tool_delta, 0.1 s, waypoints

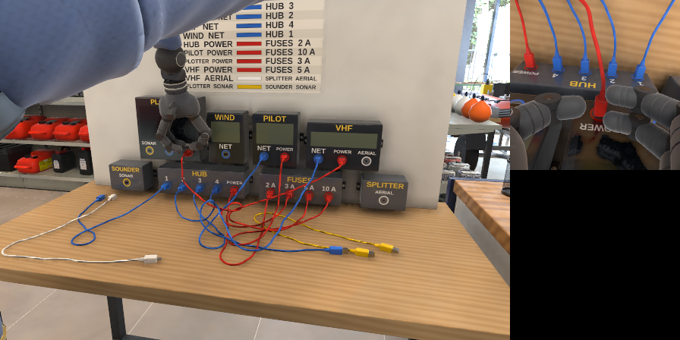R -198 242 1055, 6 96 26, -98 2 18, 18, tips 0 -21 159, 15 20 160, -15 20 160. Base. Camera 413, 0 28 96, 100 0 0

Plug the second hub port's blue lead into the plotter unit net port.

R550409477507504528499t500500500i500501500m500499501 B500500500
